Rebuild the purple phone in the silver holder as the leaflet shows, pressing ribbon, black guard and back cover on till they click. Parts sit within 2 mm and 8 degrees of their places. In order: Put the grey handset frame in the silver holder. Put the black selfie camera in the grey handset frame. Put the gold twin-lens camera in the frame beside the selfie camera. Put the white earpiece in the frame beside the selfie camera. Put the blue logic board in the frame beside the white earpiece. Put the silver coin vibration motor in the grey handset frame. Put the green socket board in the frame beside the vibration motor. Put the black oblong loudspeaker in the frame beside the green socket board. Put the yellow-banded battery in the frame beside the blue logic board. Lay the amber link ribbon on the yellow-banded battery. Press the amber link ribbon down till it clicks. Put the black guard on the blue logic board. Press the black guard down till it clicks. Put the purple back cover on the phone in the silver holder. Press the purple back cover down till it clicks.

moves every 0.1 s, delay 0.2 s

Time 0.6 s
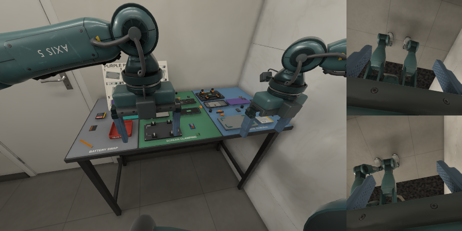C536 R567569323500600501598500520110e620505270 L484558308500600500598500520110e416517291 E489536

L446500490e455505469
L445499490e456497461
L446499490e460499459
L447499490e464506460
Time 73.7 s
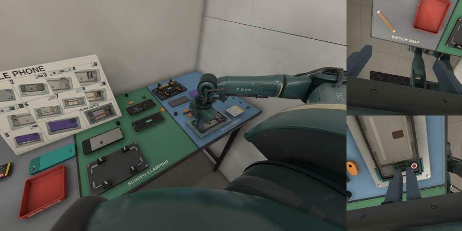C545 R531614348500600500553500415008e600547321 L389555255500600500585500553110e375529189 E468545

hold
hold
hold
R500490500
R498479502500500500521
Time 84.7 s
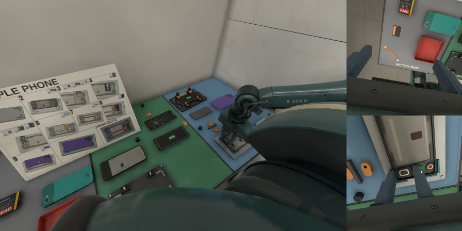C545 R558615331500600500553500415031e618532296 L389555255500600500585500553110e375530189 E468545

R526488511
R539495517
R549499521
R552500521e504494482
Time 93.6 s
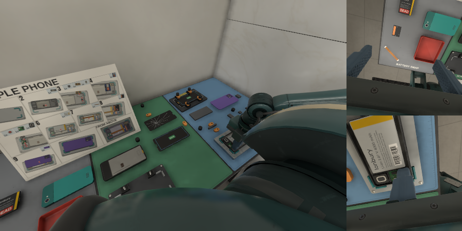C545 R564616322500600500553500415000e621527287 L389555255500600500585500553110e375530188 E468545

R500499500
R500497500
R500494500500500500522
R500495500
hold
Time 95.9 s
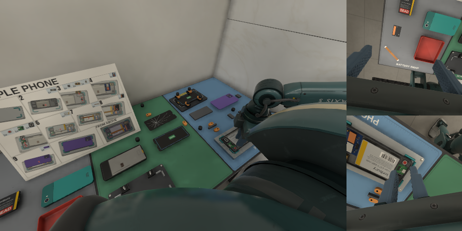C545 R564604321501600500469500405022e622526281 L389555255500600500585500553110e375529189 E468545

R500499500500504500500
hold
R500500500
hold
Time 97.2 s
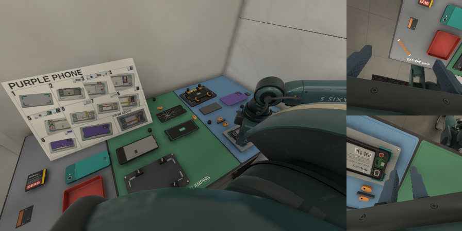C544 R564603322500600500455500411022e624526281 L389555255500600500585500553110e375529191 E468545

B475536530
B475537531
B475537531
B475537531
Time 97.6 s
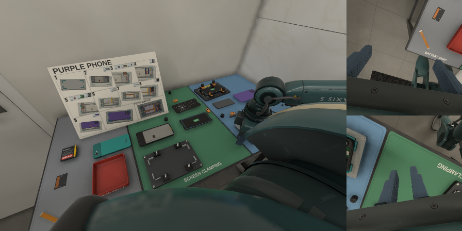C545 R564603322500600500455500411022e622526281 L389555255500600500585500553110e375529189 E468545

B475536530
B476534529
B478531526
B481529524
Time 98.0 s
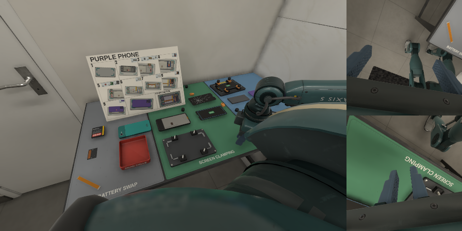C544 R564603322500600500455500411022e623526281 L389555255500600500585500553110e375530189 E468545

B483526521
B486521518
B489517514
B492512510
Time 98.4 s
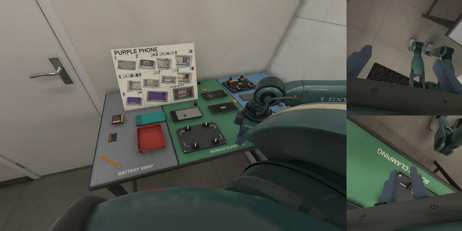C544 R564603322500600500455500411022e624526281 L389555255500600500585500553110e375530191 E468545

B495508506
hold
hold
hold
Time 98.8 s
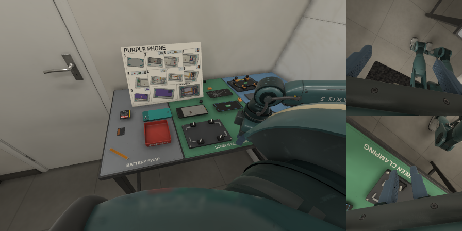C544 R564603322500600500455500411022e623526281 L389555255500600500585500553110e375530189 E468545

hold
hold
R491501503
R481502506
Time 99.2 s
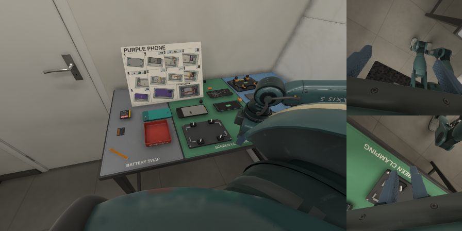C545 R564603322500600500455500411022e622526281 L389555255500600500585500553110e375529189 E468545

R470502509
R461502510
R450502508
R443502504
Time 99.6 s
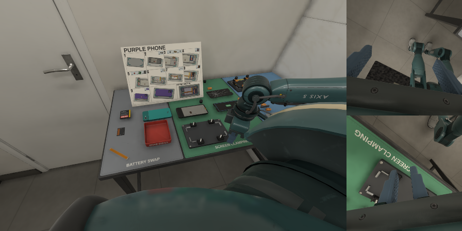C545 R554604324500600500455500411022e620530290 L389555255500600500585500553110e375529189 E468545

R439501499
R438500496501499500500
R437500494e441528551
R437500494e436521544
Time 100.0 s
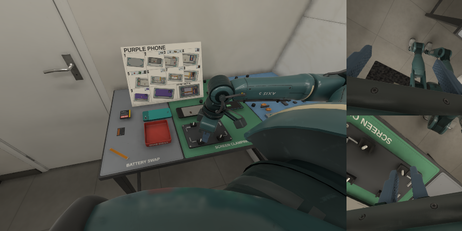C545 R526604325500600500455500411022e601546320 L389555255500600500585500553110e375529189 E468545

R437500494500500500500
R438500494
R437500494
R437500494
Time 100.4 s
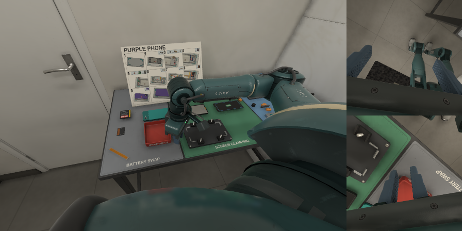C545 R503604323500600500455500411022e580552334 L389555255500600500585500553110e375529189 E468545

R437500494
R437500494
R438500494
R439500494501499501500
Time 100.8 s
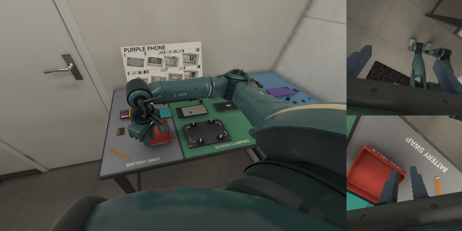C545 R476604320501600499455499411022e551557340 L389555255500600500585500553110e375529189 E468545

R445503495
R453508496
R467515498
R479521499
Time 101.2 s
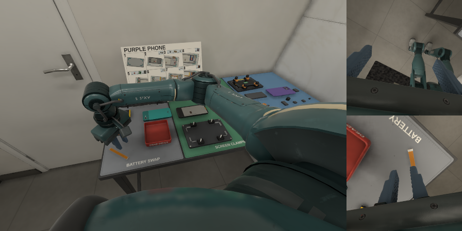C545 R451605317501600499455500410022e526557337 L389555255500600500585500553110e375529189 E468545

R490521500
R495516500
R498508500
hold
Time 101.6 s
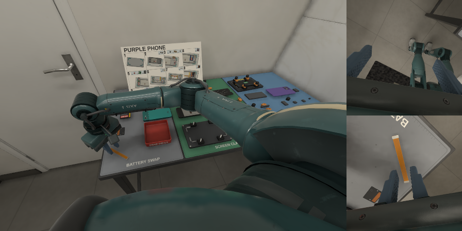C545 R443613317500600499455500410022e517560333 L389555255500600500585500553110e375529189 E468545

hold
R506505499
R511510499500501500500
R509512499
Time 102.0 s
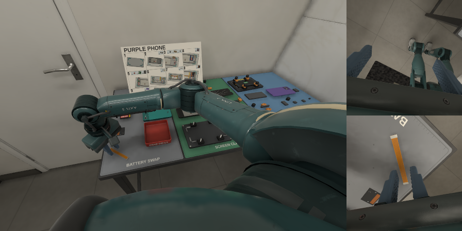C545 R443614317500600500456500410022e516561332 L389555255500600500585500553110e375529189 E468545

R503511500
R500507499
hold
R500500500
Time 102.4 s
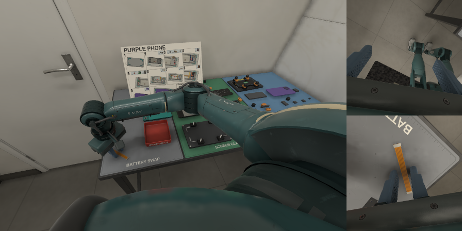C545 R446619316500600500455500411022e519563333 L389555255500600500585500553110e375529189 E468545

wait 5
R500500501
hold
hold
hold
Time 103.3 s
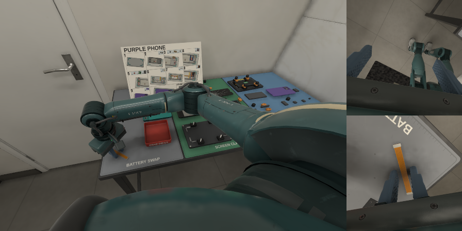C545 R446619317500600500455500411022e519563333 L389555255500600500585500553110e375529189 E468545

R500500500500500500485
hold
hold
hold
hold
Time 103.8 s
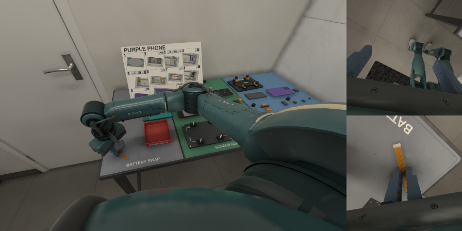C545 R446619317500600500455500411010e519563333 L389555255500600500585500553110e375529189 E468545

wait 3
R500490500500499500500
R501479500500498500500
R500503500500500500500
hold
hold
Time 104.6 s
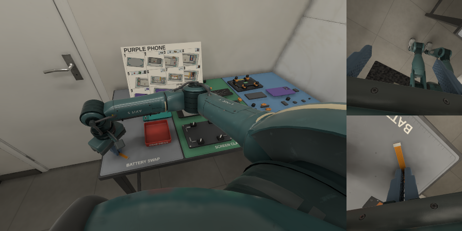C544 R446619317500600500455500411004e519563333 L389555255500600500585500553110e375529189 E468545

hold
R500500500
R500500500500500500519
R501497499
R501494499
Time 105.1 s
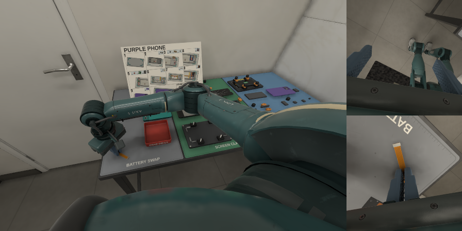C545 R446619317500600500455500411004e519563333 L389555255500600500585500553110e375529189 E468545

R500494499
R500498500500500499500
R500500500
hold
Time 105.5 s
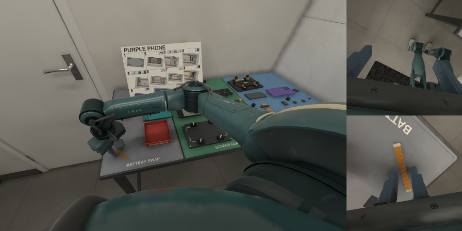C545 R446617316500600500455500411023e519562333 L389555255500600500585500553110e375529189 E468545

R500501500
R500506500
R500511501500499500500
R501509501
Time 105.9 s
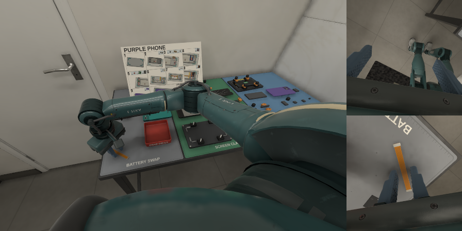C545 R446617316500600500455500411023e519562333 L389555255500600500585500553110e375529189 E468545

hold
hold
R500500500
R500499500500500500484
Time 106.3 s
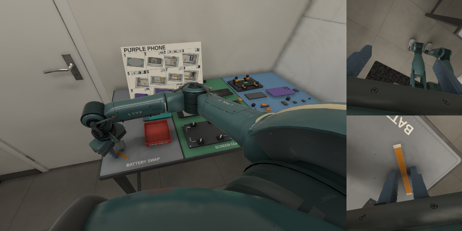C545 R446620317500600500456500410023e519563333 L389555255500600500585500553110e375529189 E468545

hold
R500499500
hold
hold
hold
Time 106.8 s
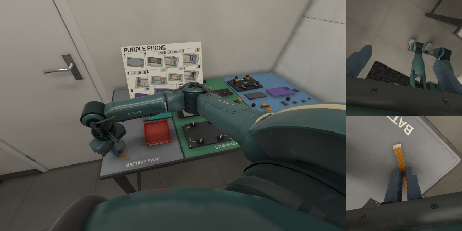C545 R446619316500600500456500410009e519563333 L389555255500600500585500553110e375529189 E468545

R500500500500500500505
hold
hold
hold
hold
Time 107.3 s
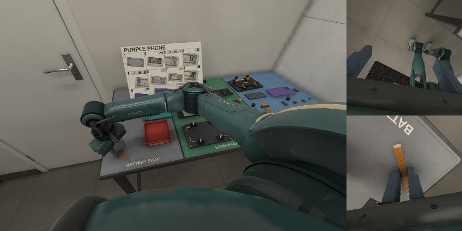C545 R446619316500600500456500410014e519563333 L389555255500600500585500553110e375529189 E468545

hold
R500501500
hold
R500501500500500500493
R500500500
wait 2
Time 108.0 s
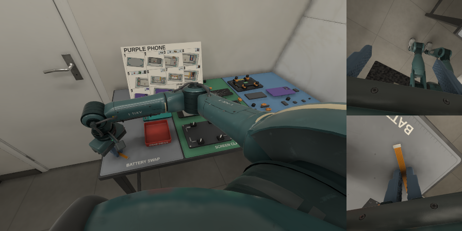C545 R446620317500600500456500410010e519563333 L389555255500600500585500553110e375529189 E468545

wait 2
R500490500500499500500
R501478500500498500500
R507467502500497500500
R516464504500495500500
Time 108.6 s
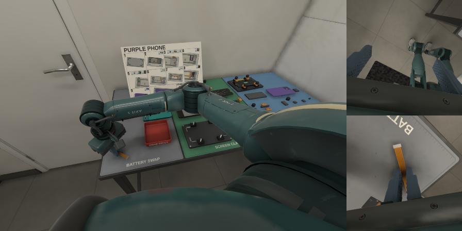C545 R446617316500600500457500410009e519563333 L389555255500600500585500553110e375529189 E468545

R536474508500495500500
R554488511500495499500
R564497514499495499500
R565500514499494500500
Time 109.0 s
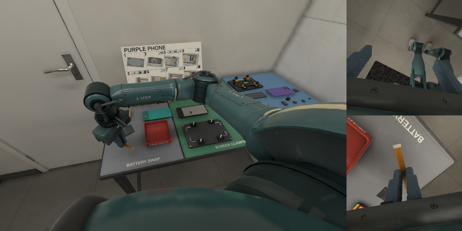C545 R457605319500600500463500407009e526557337 L389555255500600500585500553110e375529189 E468545

R565501514499494500500
R565501513499494499500
R565501514500495499500
R565501514500495499500
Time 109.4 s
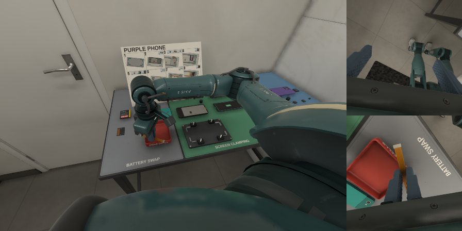C545 R484604325499600500471500404009e554555340 L389555255500600500585500553110e375529189 E468545

R565501514499495499500
R565500514499494499500
R565500514500494500500
R564500513500495500500
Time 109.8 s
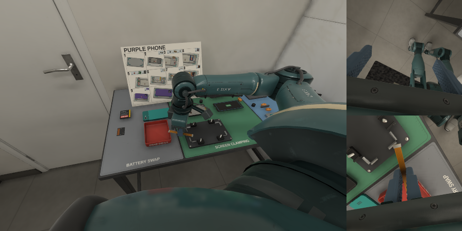C545 R512604331500600500478500402009e583551332 L389555255500600500585500553110e375529189 E468545

R564500514500495500500
R563500514500495500500
R565500514499495499500
R564501514500494499500
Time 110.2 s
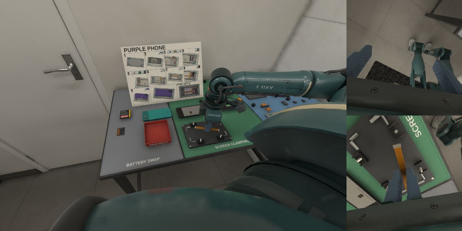C545 R540604337500600500486500401009e607541314 L389555255500600500585500553110e375529189 E468545

R564501515500494500500e519483459
R565500515500494500500
R565500515500495500500
R565501514500494499500
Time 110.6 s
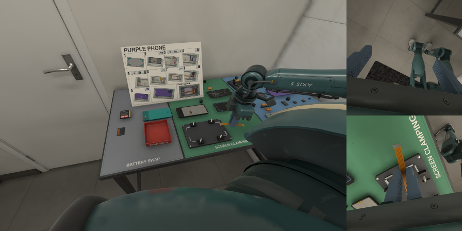C545 R571604344500600500495500400009e620531291 L389555255500600500585500553110e375529189 E468545

R563500514500494500500e504496483
R564500514500494500500e503499487
R564500514500494500500e502501492
R564500514500494499500
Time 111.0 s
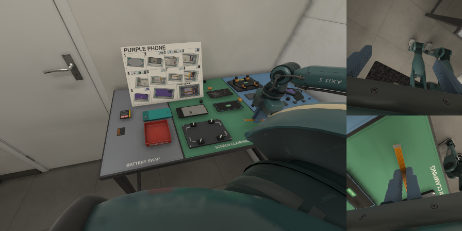C545 R598604350500600500503500400009e622528283 L389555255500600500585500553110e375529189 E468545

R564500515500495499500
R563501515500494499500
R558502513500494500500
R552504512500494500500
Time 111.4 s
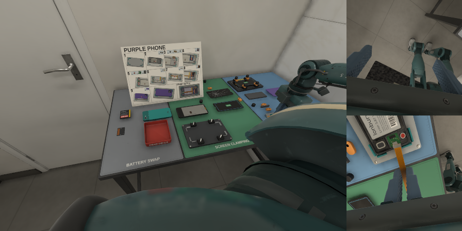C545 R622604356500600500510500400009e622528283 L389555255500600500585500553110e375529189 E468545

R538512510501494499500
R525519507501494499500
R514519504500495499500
R507515502500497500500
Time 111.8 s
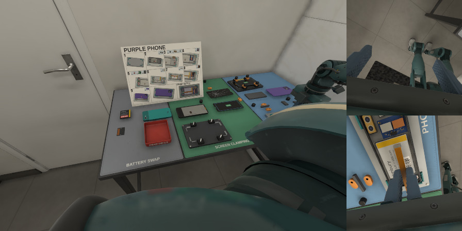C545 R642608360500600500518500402009e620531290 L389555255500600500585500553110e375529189 E468545

R502509501
hold
R500500500
hold
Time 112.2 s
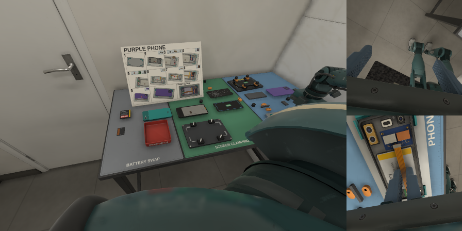C545 R645613361500600500522500402009e619534295 L389555255500600500585500553110e375529189 E468545

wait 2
R500501500
R500502500
R499504500
R499504500
hold
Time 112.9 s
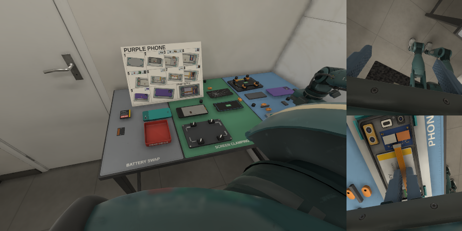C545 R645613361500600500522500402009e619534295 L389555255500600500585500553110e375529189 E468545

hold
hold
R500500500500500500508
hold
hold
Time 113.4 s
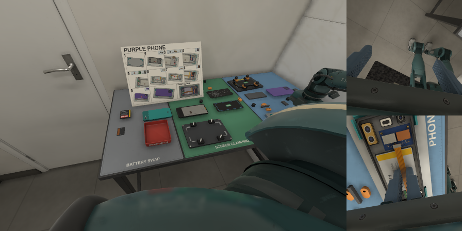C545 R645614361500600500522500402009e619534295 L389555255500600500585500553110e375529189 E468545

hold
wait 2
R501498500
R501496500
hold
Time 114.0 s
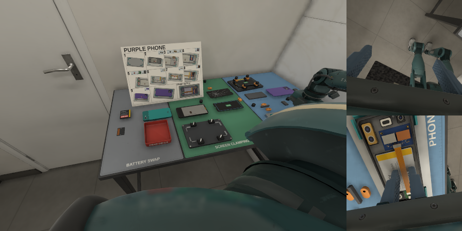C545 R645614361500600500522500402017e619534295 L389555255500600500585500553110e375529189 E468545

hold
R500500500
R500500500500500500483
hold
hold
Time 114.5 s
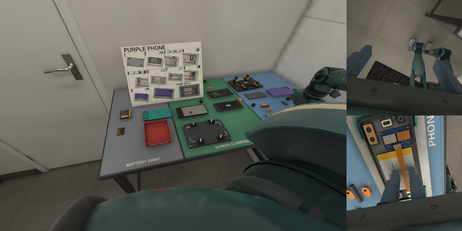C545 R645613361500600500522500402017e619534295 L389555255500600500585500553110e375529189 E468545

hold
R500501500
R500503500
R500505500
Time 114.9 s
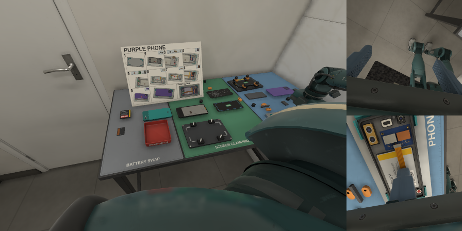C545 R645613361500600500522500402000e619534295 L389555255500600500585500553110e375529189 E468545

R500506500
R500507500
R500508500
R500509500
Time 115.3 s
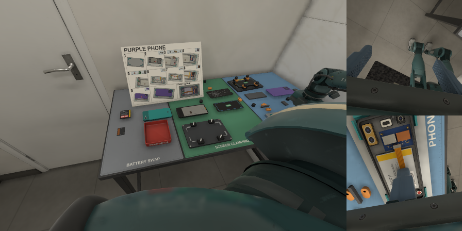C544 R645614361500600501522501402000e619534296 L389555255500600500585500553110e375529189 E468545

hold
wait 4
R500504500
R500498500
R500488500499502500500e502499495
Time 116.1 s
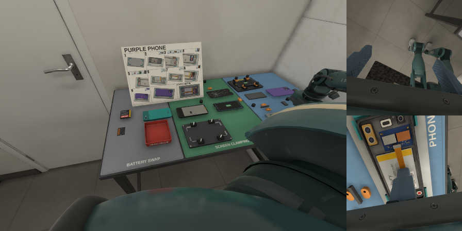C544 R645614361500600501522501402000e619534296 L389555255500600500585500553110e375529189 E468545

R497478500500505500540e504499491
R483476499500509500540
R467481499500511500540
R451489498500512499533
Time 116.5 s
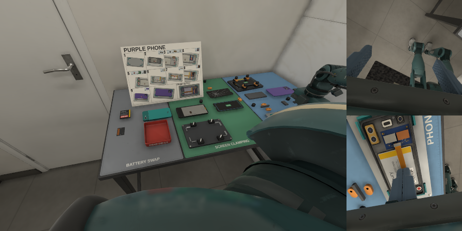C545 R645610361500600500519500402004e620534293 L389555255500600500585500553110e375529189 E468545

R440495498500513500500
R434499498500513500500
R433501498500513500500
R433501498500512501500e498505508
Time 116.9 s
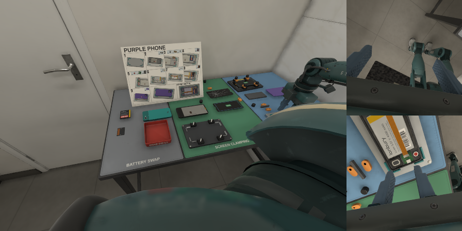C545 R626604360500600500502500400040e621530288 L389555255500600500585500553110e375529189 E468545

R433500498500513501500
R434500498500513500500
R434500497499513500500
R433500498500513501500
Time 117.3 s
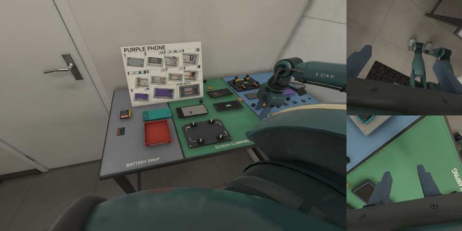C545 R597604359500600500483500401046e620531290 L389555255500600500585500553110e375529189 E468545

R434500498500513501500
R434500498500513500500
R434500498500513500500
R433500498500513500500
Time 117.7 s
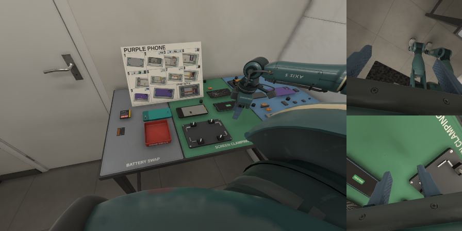C545 R569604358500600500465500406046e616535301 L389555255500600500585500553110e375529189 E468545

R433500498500513500500
R434500498500512500500e461516539
R435500498500512500500
R434499498501513500500
